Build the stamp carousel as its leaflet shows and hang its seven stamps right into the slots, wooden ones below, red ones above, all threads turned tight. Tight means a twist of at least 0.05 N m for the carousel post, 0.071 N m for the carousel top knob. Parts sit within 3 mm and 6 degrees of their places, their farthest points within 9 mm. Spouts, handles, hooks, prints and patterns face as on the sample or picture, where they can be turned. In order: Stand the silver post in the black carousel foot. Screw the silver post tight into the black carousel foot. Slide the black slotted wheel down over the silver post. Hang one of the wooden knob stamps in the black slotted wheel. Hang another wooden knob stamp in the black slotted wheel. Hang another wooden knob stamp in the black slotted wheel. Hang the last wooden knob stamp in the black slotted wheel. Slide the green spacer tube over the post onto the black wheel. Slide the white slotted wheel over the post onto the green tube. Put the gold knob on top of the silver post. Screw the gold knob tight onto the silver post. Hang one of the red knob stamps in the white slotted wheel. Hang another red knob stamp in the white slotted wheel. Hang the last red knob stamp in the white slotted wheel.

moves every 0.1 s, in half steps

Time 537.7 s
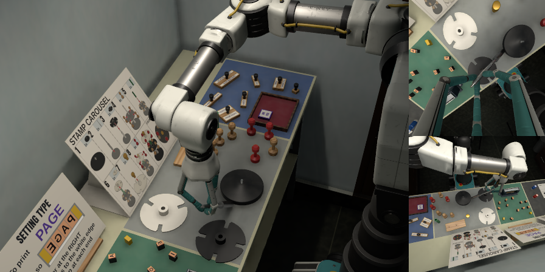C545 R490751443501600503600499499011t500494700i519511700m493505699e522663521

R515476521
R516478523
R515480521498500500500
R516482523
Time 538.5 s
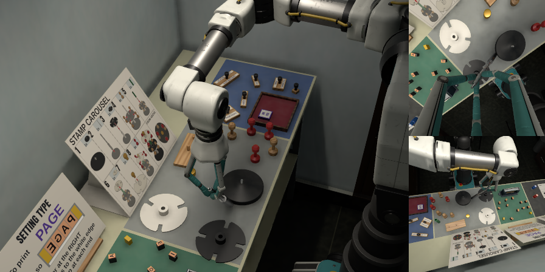C545 R494746451500600500600500499010t500492699i518510700m494502700e527661532

R518504527t500501501m504499499
R518508525t500502500i498498499m503501498
R518510525i497498499m500504499
R518514525t500502499m498504499
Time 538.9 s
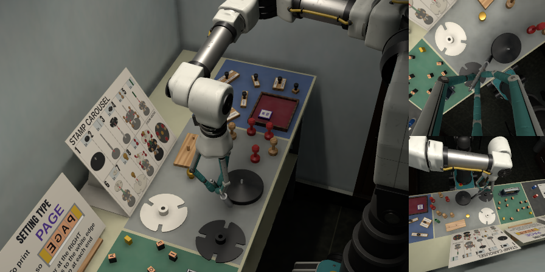C545 R497748456500600500600500499009t500492700i516509699m496505699e530660536

R518514525t500503499m497503499
R516516523t500504499m499499500
R515514521t500504500m501497501
R512514518
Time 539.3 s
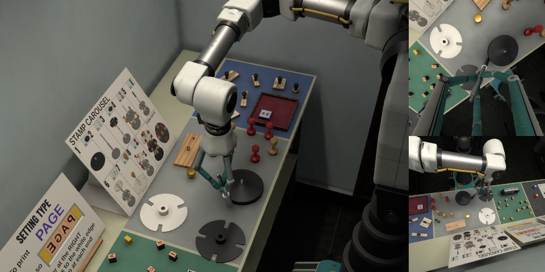C545 R499750460500600500600500499007t500496699i515508699m493504700e533661540

R511510514t500498501
R508508508t500497500m504498498
R505504505i498499500
Rm504499498
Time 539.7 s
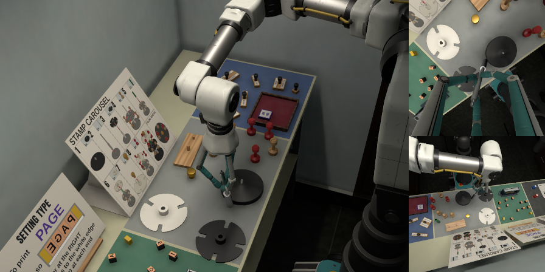C545 R500752461500600500600500499007t500493700i515507699m494503699e534662542

Ri497499499m505499498
Rt500501500m505500498
R501500498m506501499
hold
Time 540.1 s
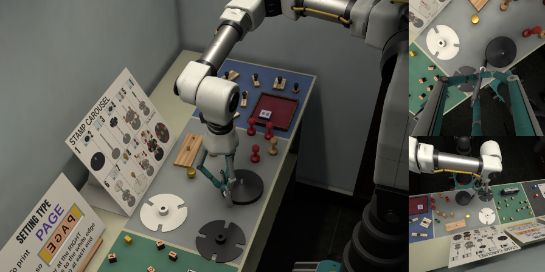C545 R500752462500600500600500499007t500494700i515507699m494503699e534662542

hold
R500500498
hold
R496498499500500498500
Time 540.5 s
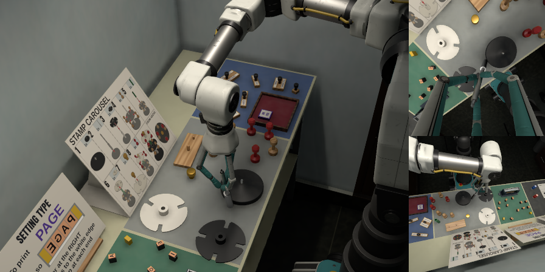C545 R500752462500600500600500499007t500494700i515507699m494503700e534662542

R496498501499500496500
R492498502497500495500
R490500502496500493500
R488500503496500491500
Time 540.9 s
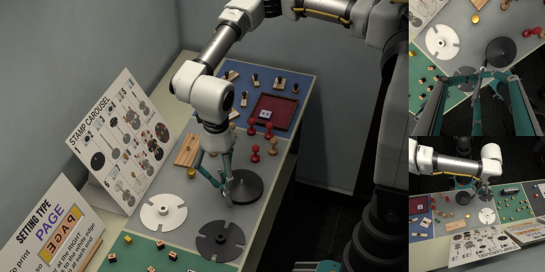C545 R499752462503600499600497499007t500494700i515507699m494504700e534663542

R488500503496500491500
R490498502
R492498502499500494500
R494498501499500496500
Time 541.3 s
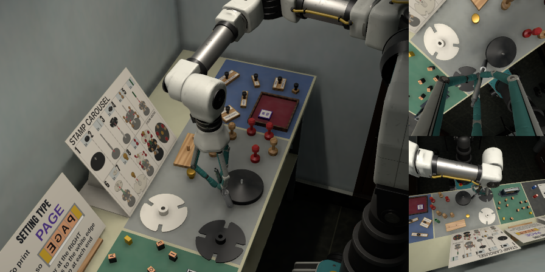C545 R498752463507600497600492499007t500494700i515507699m494504700e534664542

R496500501499500496500
hold
hold
hold
hold
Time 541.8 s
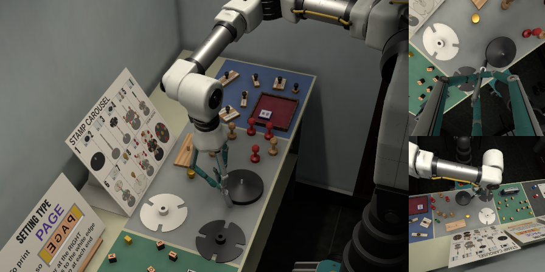C545 R497752463509600497600491499007t500494700i515507699m494504700e534664541

Ri505503500m500499500
hold
Ri504502499m500498499
Ri502501500m501500499
